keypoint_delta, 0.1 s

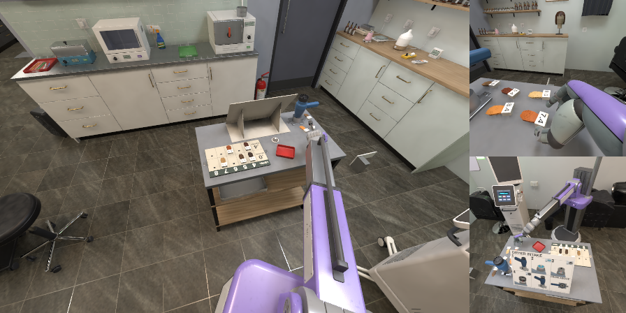R 505 770 800, -9 79 61, 99 0 14, 24, tips 15 18 122, 15 77 123, 6 37 87, -9 31 78, -18 33 70. Base. Head 20 50. Camera 818, 0 77 64, 100 0 0

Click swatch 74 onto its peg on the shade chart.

R504517511507501502497501499t500505499i500497500m500500500r500500499l500500500 B500500500
